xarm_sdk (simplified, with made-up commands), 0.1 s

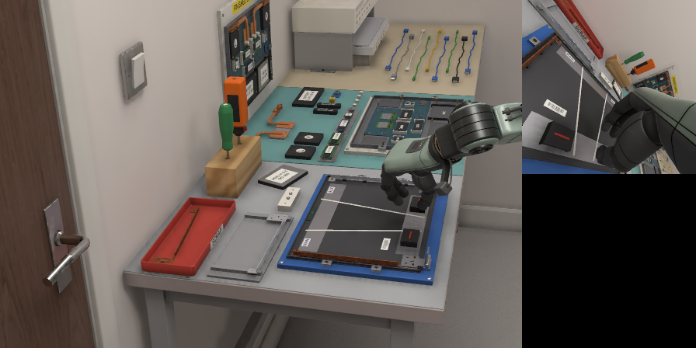R 438 -89 58, -22 -38 -90, 71 -69 12, 26, tips 20 33 149, 30 78 150, 8 78 150, -13 49 79. Base. Camera 883 1237 753, -11 -90 -42, -99 14 -5
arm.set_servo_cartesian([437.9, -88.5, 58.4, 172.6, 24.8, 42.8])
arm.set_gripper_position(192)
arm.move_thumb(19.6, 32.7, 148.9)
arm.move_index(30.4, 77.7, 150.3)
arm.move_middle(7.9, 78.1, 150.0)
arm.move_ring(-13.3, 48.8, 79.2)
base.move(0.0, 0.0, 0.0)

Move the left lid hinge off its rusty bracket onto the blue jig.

arm.set_servo_cartesian([444.2, -56.9, 59.3, 172.9, 24.3, 46.9])
arm.set_gripper_position(127)
arm.move_thumb(19.6, 36.7, 148.9)
arm.move_index(30.4, 71.7, 150.3)
arm.move_middle(7.9, 73.1, 150.0)
arm.move_ring(-13.2, 48.8, 79.3)
base.move(-0.2, 0.0, 0.0)
